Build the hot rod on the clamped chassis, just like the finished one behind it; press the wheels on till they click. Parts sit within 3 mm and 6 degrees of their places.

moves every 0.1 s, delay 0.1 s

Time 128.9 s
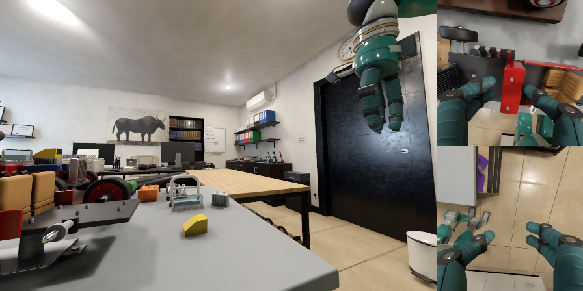C496 R575485317500600500588500548048t500467645i512532647m488532647e627450270 L398501303501600496590501543043t500531645i512470647m488470647e365452239

L478491503501458500500t500508500i500492500m500492500
L476494503500456500500t500517500i500484500m500484500
L476495503500457501500t500518500i500483500m500483500
L476495503500457501500t500512500
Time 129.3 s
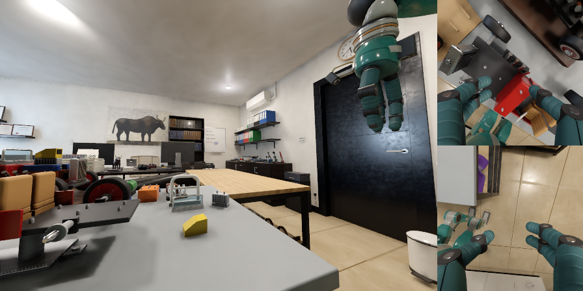C496 R575485317500600500588500548048t500467645i512532647m488532647e627450270 L389497304503600498548501587064t500541646i512460647m488460647e365452236

L475495504500456501500
L475495504500456501500
L476495504500456501500
L476494503500456501500
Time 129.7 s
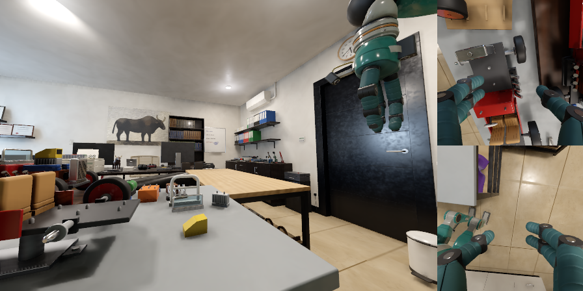C497 R575485317500600500588500548048t500467645i512532647m488532647e627450270 L378495306503600499484501599080t500549646i512452647m488452647e364452235

L476494503500456501500
L475494504500456501500e501497501
L476495504500457501500e502495502
L477495504500457501500e501498504
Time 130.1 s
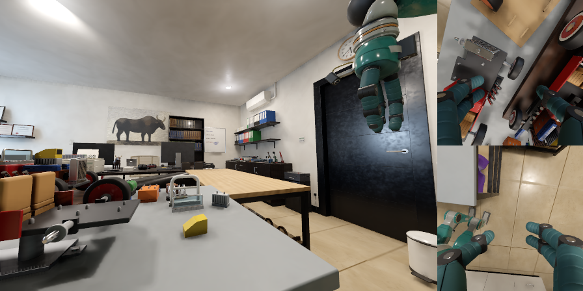C496 R575485317500600500588500548048t500467645i512532647m488532647e627450270 L367492308502600501426501567080t500549646i512452647m488452647e365452235

L476495504500456501500
L475495503500456501500
L476494503500456501500
L476494504500456500500
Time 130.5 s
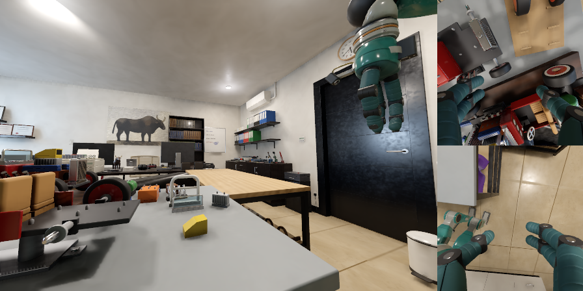C497 R575485317500600500588500548048t500467645i512532647m488532647e627450269 L356490309501600501400501507080t500549646i512452647m488452647e365452237

L476495504500456500500
L475495503499456501500
L476494504499456500500
L476494504500457500500e506495516
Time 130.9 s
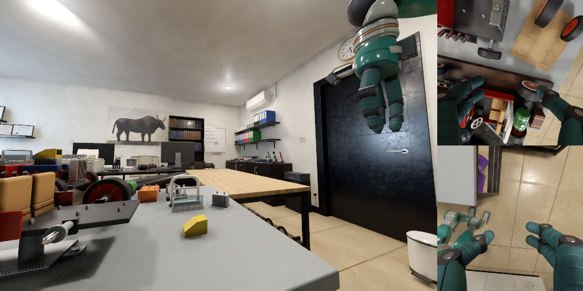C496 R575485317500600500588500548048t500467645i512532647m488532647e627450269 L345488311501600500418501443080t500549646i512452647m488452647e366452242

L477495503500459501500
L480495503500463501500
L484497502500471500500
L490498502500481500500
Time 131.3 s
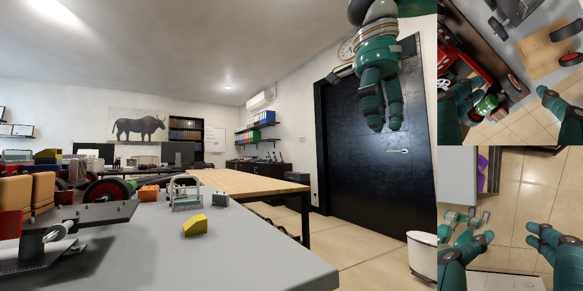C496 R575485317500600500588500548048t500467645i512532647m488532647e627450270 L336485313501600500463501407080t500549646i512452647m488452647e369450249

L495498501500490501500
L498499500
hold
L500501500500500500500
hold
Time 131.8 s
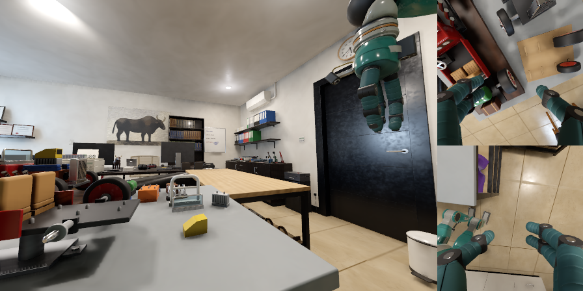C496 R575485317500600500588500548048t500467645i512532647m488532647e627450270 L334485313500600501476501403080t500549646i512452647m488452647e370450252

L500500500
B501499504
B503494516
B507488533
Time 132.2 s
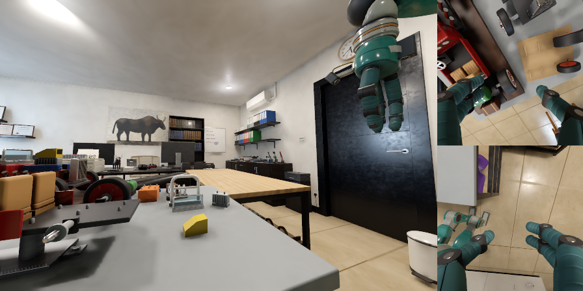C496 R575485317500600500588500548048t500467645i512532647m488532647e627450270 L334485313500600501476501403080t500549646i512452647m488452647e370450252

B511483548
B513479559
B514477565
B515477565
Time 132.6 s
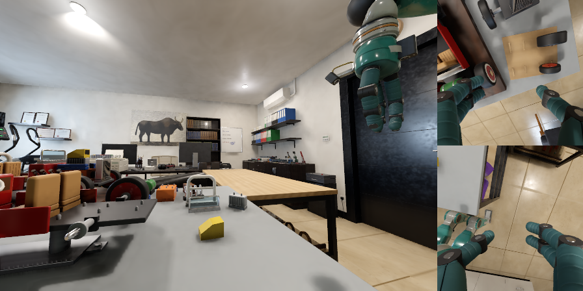C497 R575485317500600500588500548048t500467645i512532647m488532647e627450270 L334485313500600500476501403080t500549646i512452647m488452647e370450252

B514479561
B511482552
B508487538
B504492521
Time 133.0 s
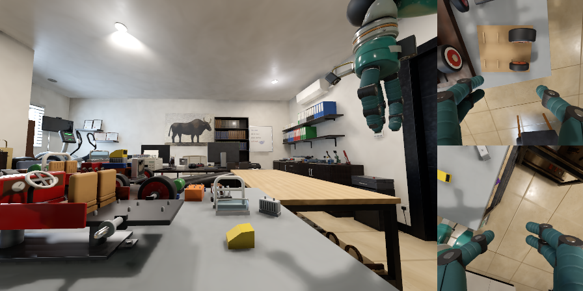C497 R575485317500600499588500548048t500467645i512532647m488532647e627450269 L334485313500600501476501403080t500549646i512452647m488452647e370450252

hold
hold
hold
hold
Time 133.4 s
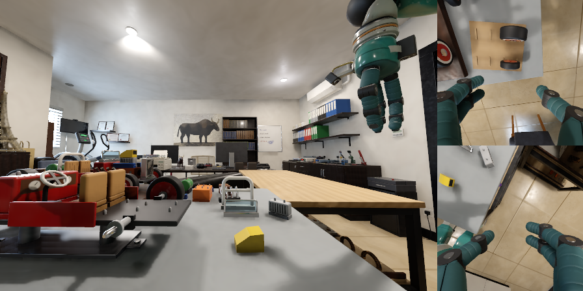C496 R575485317500600500588500548048t500467645i512532647m488532647e627450270 L334485313500600501476501403080t500549646i512452647m488452647e370450252

hold
L500507500
L500516500
L500531500
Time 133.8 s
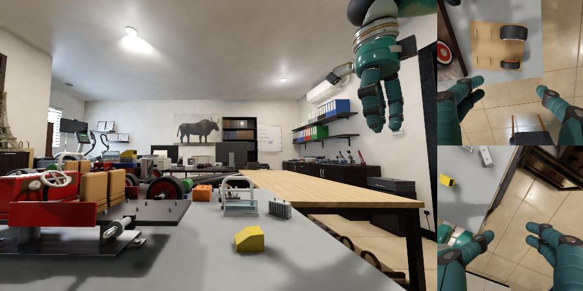C497 R575485317500600500588500548048t500467645i512532647m488532647e627450270 L334486313500600500476501403080t500549646i512452647m488452647e370450252

L501543500
L501549499
L500546499
L500535500
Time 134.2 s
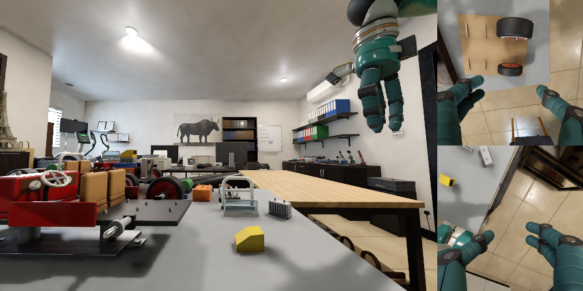C497 R575485317500600500588500548048t500467645i512532647m488532647e627450270 L334503313500600500476500403080t500549646i512452647m488452647e366456246

L501521500
L501509500
hold
hold
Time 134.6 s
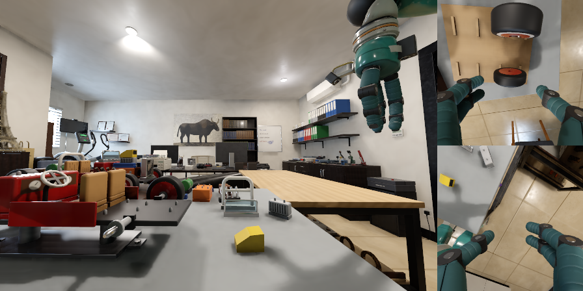C497 R575485317500600500588500548048t500467645i512532647m488532647e627450270 L334514313500600500476500403080t500549646i512452647m488452647e365458245

L500503501
L499508501499501500500
L500515501
L500521501
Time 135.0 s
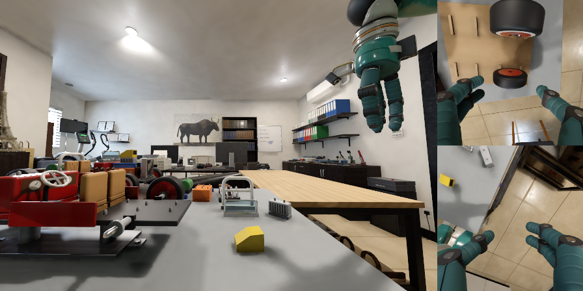C496 R575485317500600500588500548048t500467645i512532647m488532647e627450270 L334516313500600500476500403080t500549646i512452647m488452647e365459245

L500524500
L500522499
L500516500
L500510500
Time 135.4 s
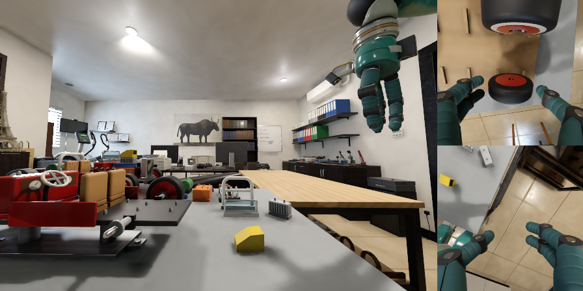C496 R575485317500600500588500548048t500467645i512532647m488532647e627450270 L334526313500600499476499403080t500549646i512452647m488452647e365461246

L500505500
Lt500495500i500503500m500503500
Lt500494500i500504500m500504500
Li500504500
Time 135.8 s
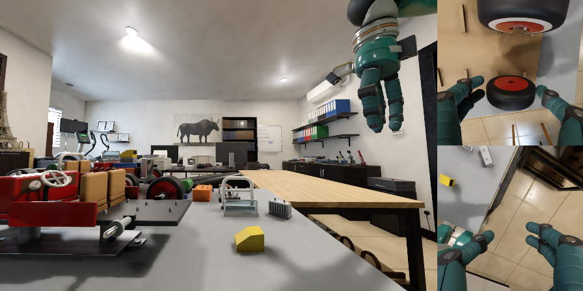C496 R575485317500600500588500548048t500467645i512532647m488532647e627450270 L334528313500600499476500403077t500547646i512453647m488453647e365462246

Li500504500m500504500
Li500505500m500504500
Lt500496500m500504500
Li500505500m500505500
Lt500500499i500505500m500505500
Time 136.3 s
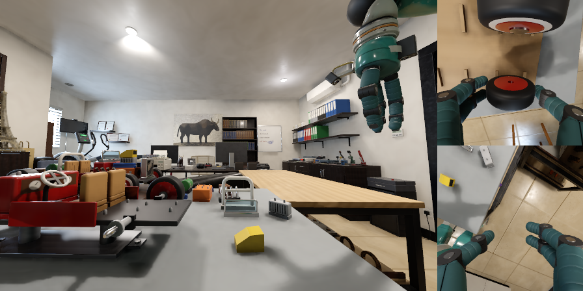C496 R575485317500600500588500548048t500467645i512532647m488532647e627450270 L334528313500600499476500403068t500543646i512459647m488458647e365462246

Lt500501500i500500499m500505500
Lt500492499i500505499m500504499
Lt500475496i500515498m500514498
Lt500462489i500527494m500524494
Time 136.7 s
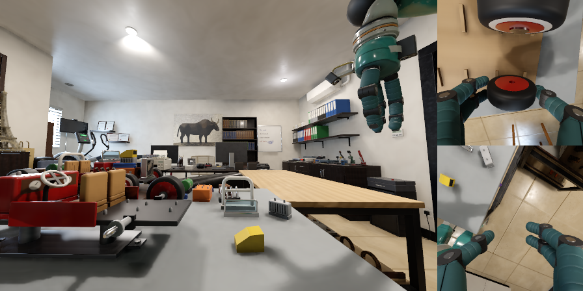C497 R575485317500600500588500548048t500467645i512532647m488532647e627450270 L334528313500600499476500403065t500543645i512460646m488462647e365462246

L500499500t500461488i500530493m500529493
L500493500t500461486i500535491m500529492
L500485500t500463487i500542489m500517496
L500473500i500544488m500510498
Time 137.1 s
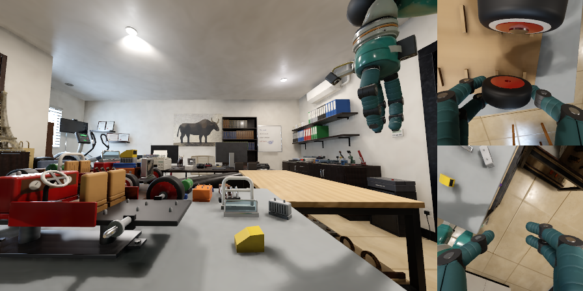C497 R575485317500600500588500548048t500467645i512532647m488532647e627450270 L334526313500600499476500403051t500535644i512457647m488477644e365462246

L500462500
L505456501
L511456503500503500500e504485503
L517466504499517500500
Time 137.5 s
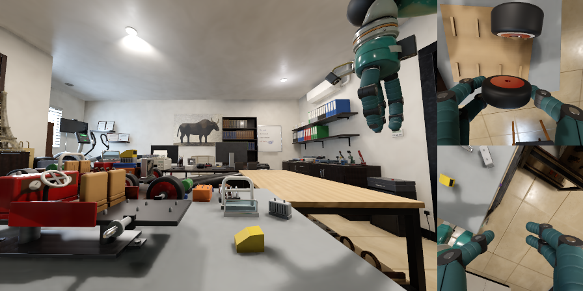C496 R575485317500600500588500548048t500467645i512532647m488532647e627450270 L335511313500600500476500403051t500535644i512457647m488477644e366458246

L522477505499533500500
L528485506500541500500
L532488506500542499500
L535489507499542499500
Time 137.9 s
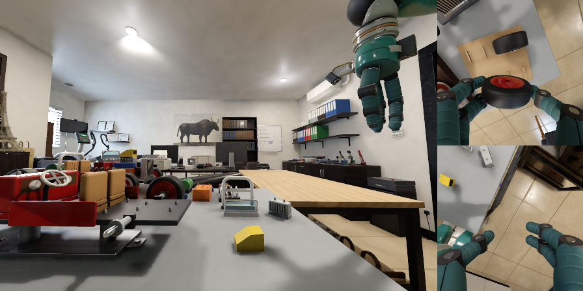C497 R575485317500600500588500548048t500467645i512532647m488532647e627450270 L345500315500600500438499422051t500535644i512457647m488477644e366454245

L536490508500542500500
L536489507500542500500
L536489506500542499500
L536490507499542499500i500544487m500509498e504494507
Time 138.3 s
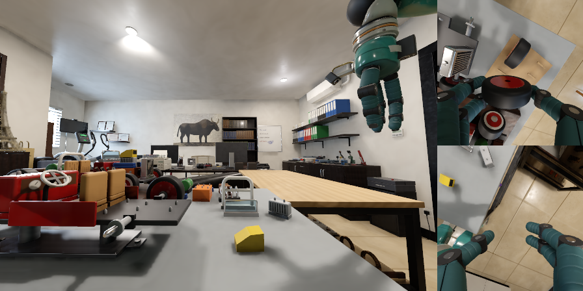C497 R575485317500600500588500548048t500467645i512532647m488532647e627450270 L360495318499600500403499474051t500535644i512457647m488477644e367453246

L536490507499542500500
L536489507500543499500
L535490507500542499500
L535489507500542500500
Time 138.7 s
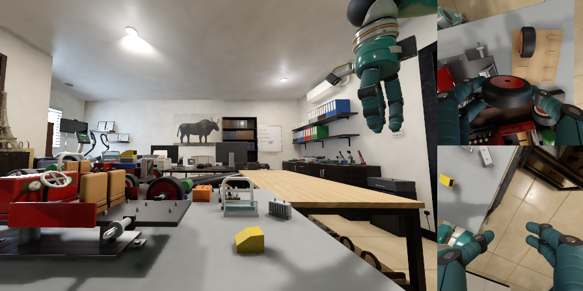C497 R575485317500600500588500548048t500467645i512532647m488532647e627450270 L376491321499600500408500538051t500535644i512456647m488477644e369451249

L536489507500542500500
L536489507500543499500
L536489507499542499500m500508499e510494516
L536490507499542499500e511493516
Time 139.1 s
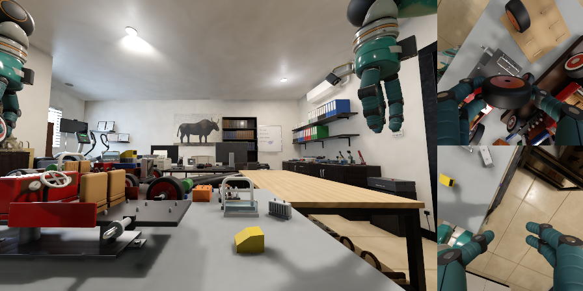C497 R575485317500600500588500548048t500467645i512532647m488532647e627450270 L392486324499600500449499586051t500535644i512456647m488477644e372451255

L535489507500542500500
L535489507500542500500
L536490507500542499500
L536490507500543499500e516490517
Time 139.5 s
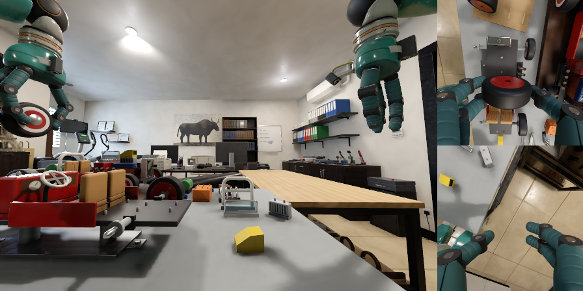C496 R575485317500600500588500548048t500467645i512532647m488532647e627450270 L408481326499600500511500599051t500535644i512456647m488477645e377448263

L536489507500543500500e518486515
L536489507500542500500e519486515
L536489507500542500500e520488516
L535489507500542500500e522484514
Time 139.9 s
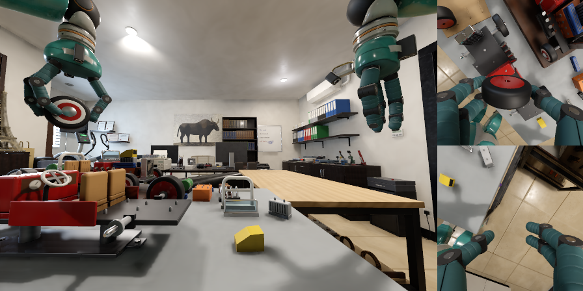C496 R575485317500600500588500548048t500467645i512532647m488532647e627450270 L424476329500600500569500572051t500535644i512456647m488477645e385443271

L535490507500542500500e523486514
L535489507500542499500e524486513
L535490507500542499500e525490515
L536489506500543500500e526492515
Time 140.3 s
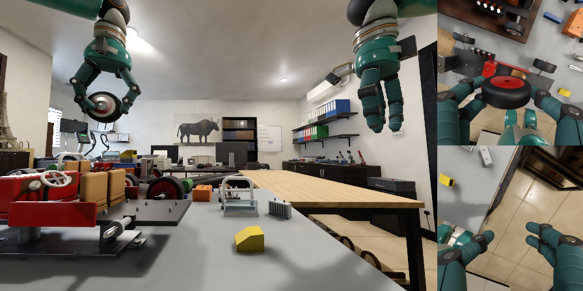C496 R575485317500600500588500548048t500467645i512532647m488532647e627450270 L439471332500600500599500517051t500535644i512456647m488477645e395437277

L534491506500541500500e527491513
L528499506500534500500e521495510
L520508504500525500500
L510513502500513500500
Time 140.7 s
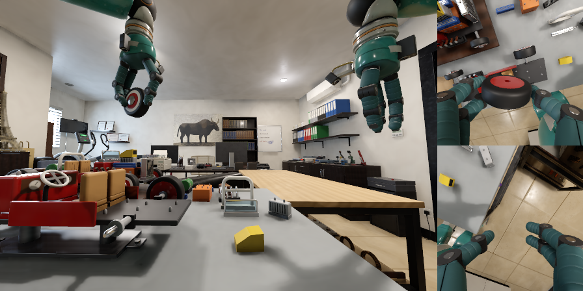C496 R575485317500600500588500548048t500467645i512532647m488532647e627450270 L454468335500600500591500458051t500535644i512456647m488477645e406434283

L503514501
L500508500
hold
hold
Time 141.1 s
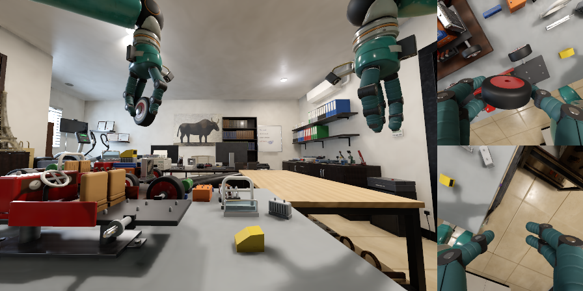C497 R575485317500600500588500548048t500467645i512532647m488532647e627450270 L457473335500600500585500448051t500535644i512456647m488477645e407436284

L500500500
B500501508
L500500500500501500500 B501503521
B502504536
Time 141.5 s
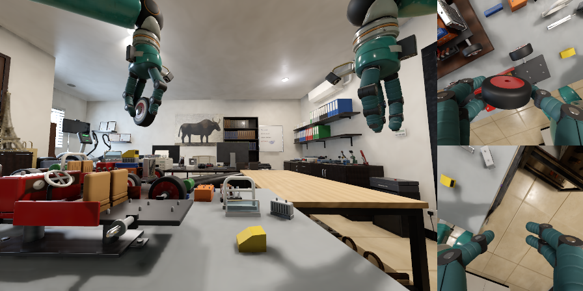C496 R575485317500600500588500548048t500467645i512532647m488532647e628450268 L457473335500600500585500448051t500535644i512456647m488477645e407436285

Lm500507499 B502505548
B502506559
B502507566
B503508569
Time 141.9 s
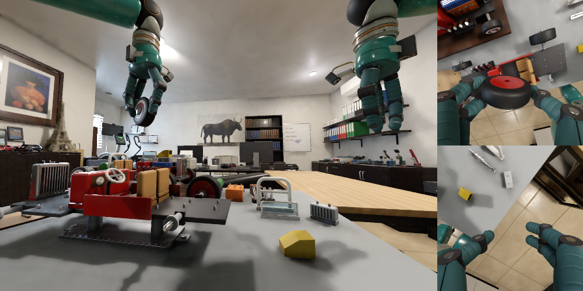C497 R575485317500600500588500548048t500467645i512532647m488532647e629450266 L457473335500600500585500447051t500535644i512456647m488476645e409436286

B503508570
B503507568
B502507563
B502506553
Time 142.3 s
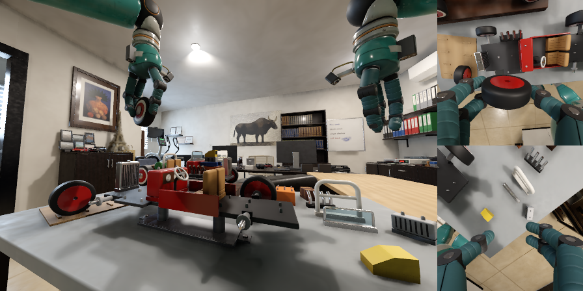C497 R575485317500600499588500548048t500467645i512532647m488532647e629450266 L457473335500600500585500447051t500535644i512456647m488476645e409436286

B502504541
B501503529
B500501514
hold
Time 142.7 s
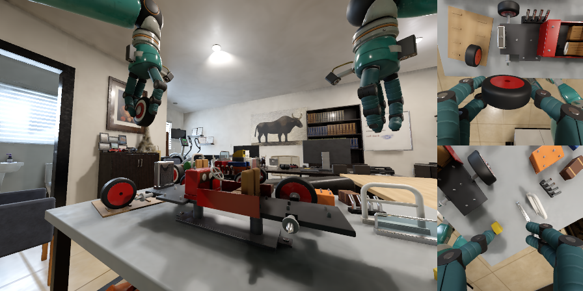C497 R575485317501600499588500548048t500467645i512532647m488532647e628450269 L457473335500600500585500447051t500535644i512456647m488476645e407436285

hold
hold
hold
hold
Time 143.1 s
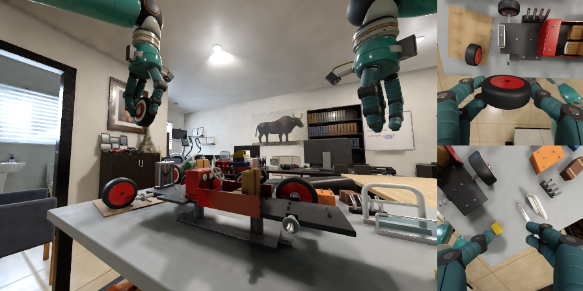C497 R575485317500600500588500548048t500467645i512532647m488532647e627450270 L457473335500600500585500447051t500535644i512456647m488476645e407436284

hold
L500506499
L499514498
L497525497
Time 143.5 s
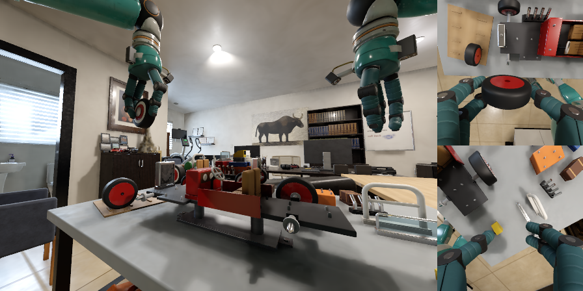C496 R575485317500600500588500548048t500467645i512532647m488532647e627450270 L457475335500600500585500447051t500535644i512456647m488476645e406436284

L496537495
L496548494500499500500
L495555493
L495557492500499499500e484521498
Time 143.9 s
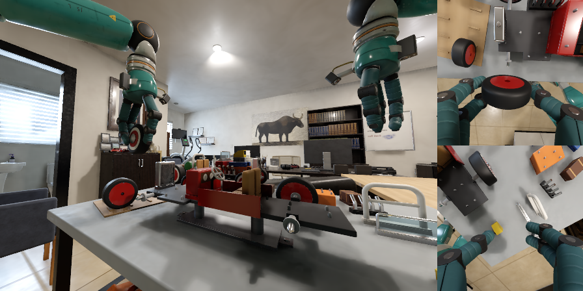C496 R575485317500600500588500548048t500467645i512532647m488532647e627450270 L455493333500600500585500448051t500535644i512456647m488476645e400443284

L495557492i500544486m500506500e486520498
L495550493e489519499
L496542495500499500500
L498529497
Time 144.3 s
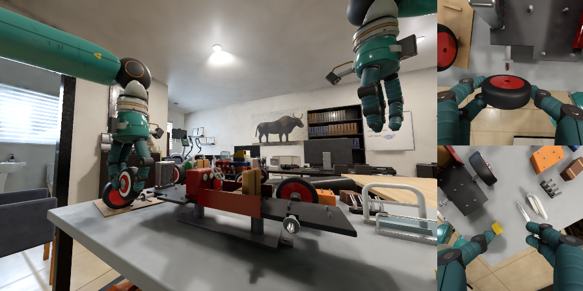C496 R575485317500600500588500548048t500467645i512532647m488532647e627450270 L453516330500600500586500449051t500535644i512456646m488476646e394452284

L500517499
L501507500
L500502500
hold
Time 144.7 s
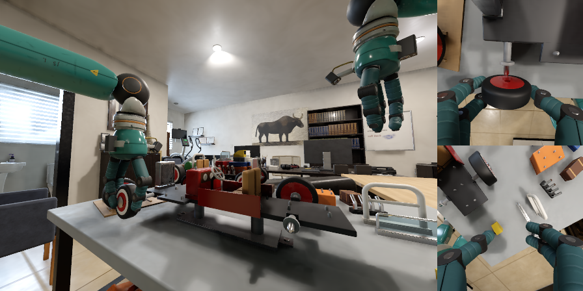C497 R575485317500600500588500548048t500467645i512532647m488532647e627450270 L452523329500600500586500450051t500535644i512456646m488476646e393456284

hold
L500501502502498499500
L501501504503496498500
L503501505502496499500
L504500507
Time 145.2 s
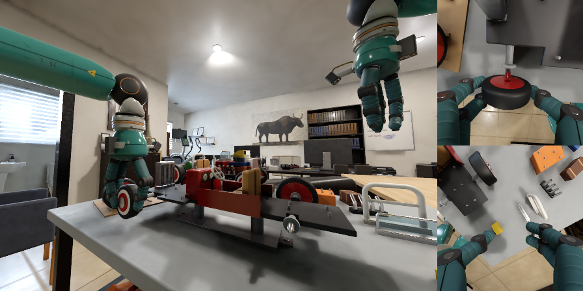C496 R575485317500600500588500548048t500467645i512532647m488532647e627450270 L453524330502600502588499453051t500535644i512456646m488476646e393457284

L505500509
L506500510
L506500510
L506500510
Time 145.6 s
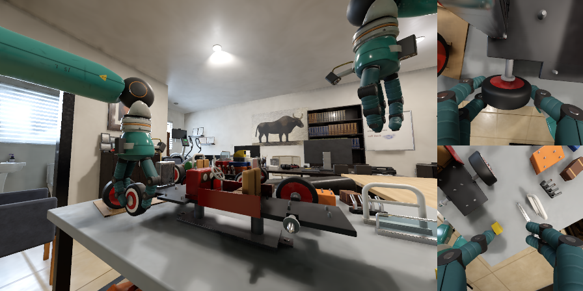C496 R575485317500600500588500548048t500467645i512532647m488532647e627450270 L455524334502600502589500454051t500535644i512456646m488476646e396457286

L506500512501500499500
L508500514i500538492m500518493
hold
hold
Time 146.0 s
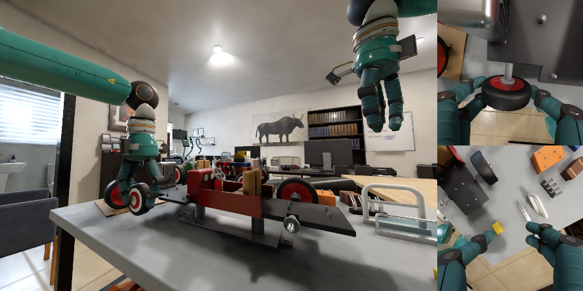C496 R575484317500600500588500548048t500467645i512532647m488532647e628450270 L456524336501600501589500454051t500535644i512456646m488477645e398458289

L505500510
L504500507
L502500504
L501500502
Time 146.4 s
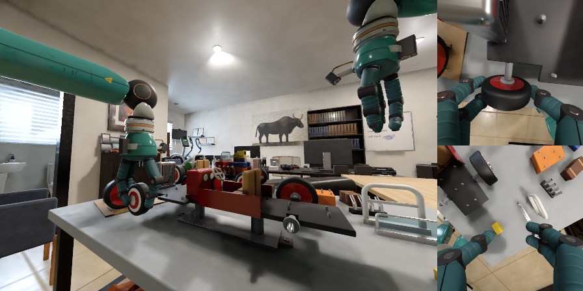C496 R575485317500600500588500548048t500467645i512532647m488532647e627450270 L455524335501600502589500454051t500534644i512456647m488477645e397458288

L500500500
L499500498
L499500498
L499500498
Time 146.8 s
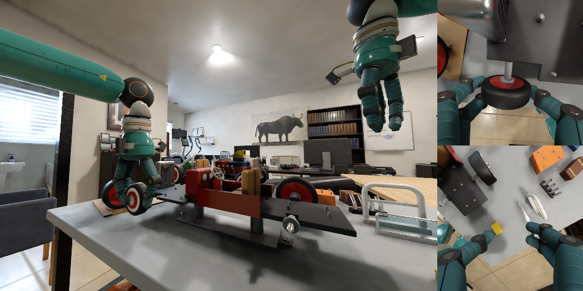C497 R575485317500600500588500548048t500467645i512532647m488532647e627450270 L455524334502600503589499454050t500534645i512456647m488478645e396458286

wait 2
Lt500481496i500521498m500508498
Lt500499500i500500501m500500501
Lt500501500i500499500m500499500
Lt500502500i500498500m500497500
Lt500503500i500497500m500496500
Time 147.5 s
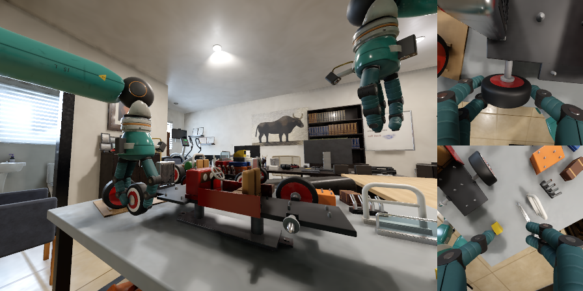C497 R575485317500600500588500548048t500467645i512532647m488532647e627450270 L455524334502600503589499454054t500536645i512453647m488477645e395458286

Lt500508500i500493500m500487501
Lt500513500i500490499m500479501
Lt500509500i500494499m500481501
Li500500499
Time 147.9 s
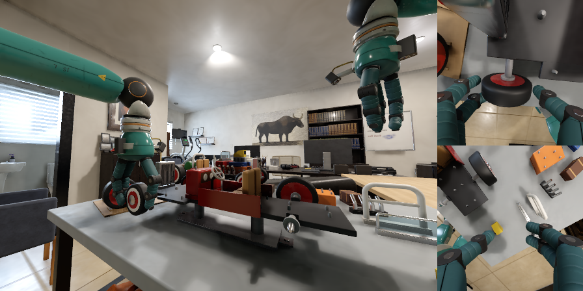C496 R575485317500600500588500548048t500467645i512532647m488532647e627450270 L455524334502600503589499454075t500546645i512446647m488462646e395458286

Li500504500m500494500
L500496500i500506500
L500489500i500506500
L500478501i500504500
